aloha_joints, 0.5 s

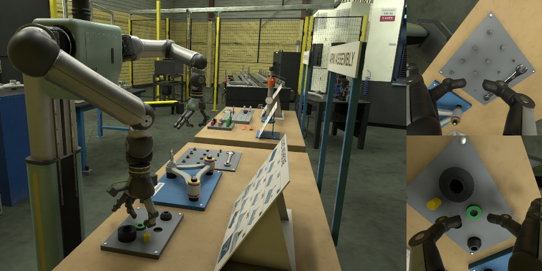R joints 89 53 -123 106 -58 -9 -12, 447 -311 25, -1 0 -100, -89 46 0, 44, tips 0 -32 129, 23 101 130, 0 30 131, -23 101 131. L joints 107 81 -119 123 -79 -4 -5, 372 413 149, -1 0 -100, 72 70 -1, 27, tips 0 23 129, 23 -101 131, 0 -21 130, -23 -102 129. Torso joints 854. Base. Camera 857 -1073 499, -28 93 -24, 96 29 3
[1.871, 1.420, -2.080, 2.152, -1.379, -0.076, -0.087, 0.21, 0.000, 0.023, 0.129, 0.023, -0.101, 0.131, 0.000, -0.021, 0.130, -0.023, -0.102, 0.129, 1.553, 0.924, -2.143, 1.852, -1.010, -0.165, -0.215, 0.35, 0.000, -0.032, 0.129, 0.023, 0.101, 0.130, 0.000, 0.030, 0.131, -0.023, 0.101, 0.131, 0.854, 0.000, 0.000, 0.000]

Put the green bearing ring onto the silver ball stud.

[1.871, 1.419, -2.080, 2.152, -1.379, -0.075, -0.086, 0.21, 0.000, 0.023, 0.129, 0.023, -0.103, 0.129, 0.000, -0.021, 0.130, -0.023, -0.102, 0.130, 1.505, 0.902, -2.148, 1.807, -0.969, -0.177, -0.236, 0.34, 0.000, -0.031, 0.128, 0.023, 0.103, 0.129, 0.000, 0.030, 0.131, -0.023, 0.103, 0.129, 0.853, 0.000, 0.000, 0.000]
